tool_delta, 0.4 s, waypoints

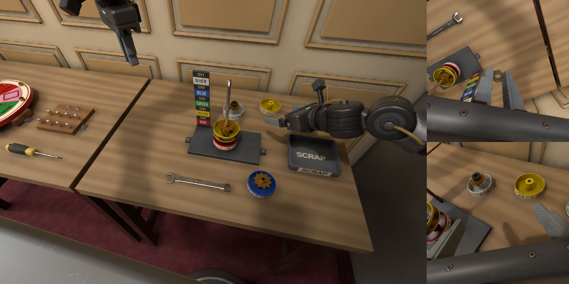R 227 444 488, -40 57 72, 88 0 48, 109. L -207 250 483, 0 100 0, -62 0 78, 16. Base. Head 15 50. Camera 567, 0 77 64, 100 0 0

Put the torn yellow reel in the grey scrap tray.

R482337508500500500500 L500500500500500500484 B500500500
